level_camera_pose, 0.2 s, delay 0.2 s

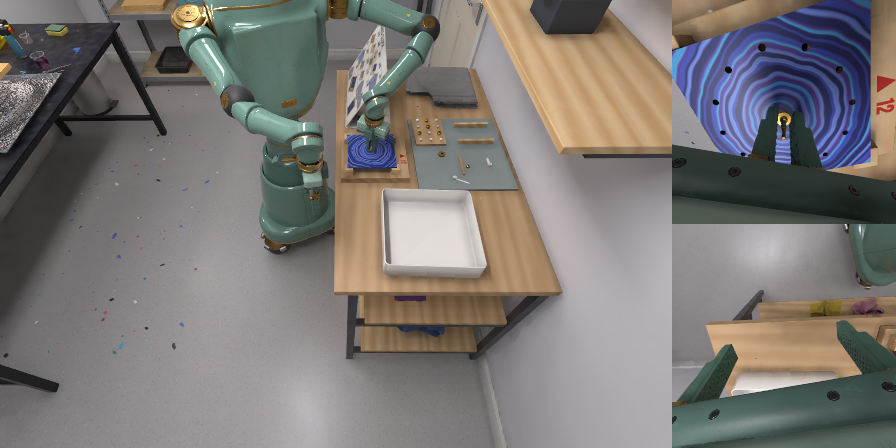R -77 784 660, 0 100 0, -17 0 99, 110. L 120 930 1015, 0 100 1, 88 1 -48, 14. Base. Camera 1797, -1 82 58, 100 2 0
R481696415500600500483500599110 L530733504500600501588501452014 B500500500

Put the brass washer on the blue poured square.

L530733504500600501588501452044
